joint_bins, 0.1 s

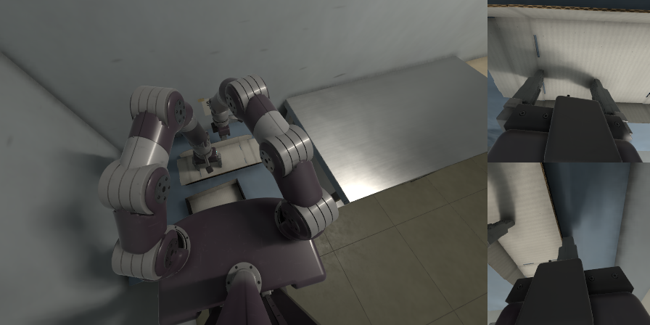R joints -18 52 17 72 1 38 -78, 522 -35 49, 1 1 -100, 100 9 1, 0. L joints -21 41 25 99 0 15 18, 403 59 14, 0 0 -100, -6 -100 0, 94. Torso joints 733. Base. Camera 1 -14 769, 45 -11 -89, -23 -97 0

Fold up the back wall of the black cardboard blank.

129 124 132 135 128 122 127 1 128 128 128 128 128 128 128 255 128 128 128 128
